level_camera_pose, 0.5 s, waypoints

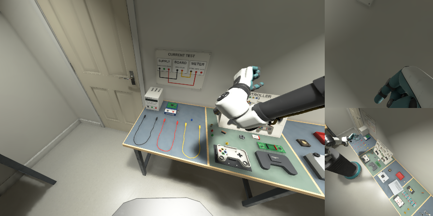R 391 207 411, 98 7 20, -15 -39 91, 11, tips 15 28 125, 16 65 126, 6 44 74, -10 40 66, -21 39 59. Base. Camera 691, 0 66 76, 100 0 0
R598552353598507520485461591011t500500500i500500500m500500500r500500500l500500500 B500500500

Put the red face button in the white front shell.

R622563344588548508523444579011i500501500l501500499
